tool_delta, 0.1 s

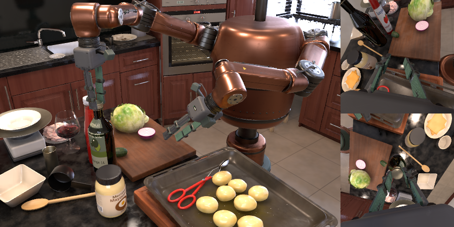R -241 450 971, 1 100 1, -35 1 -94, 35. L 10 579 967, -63 73 26, 72 44 53, 46. Camera 766, 0 46 89, 100 1 0

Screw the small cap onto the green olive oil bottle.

R498501526500500500485 L486507491492493523500
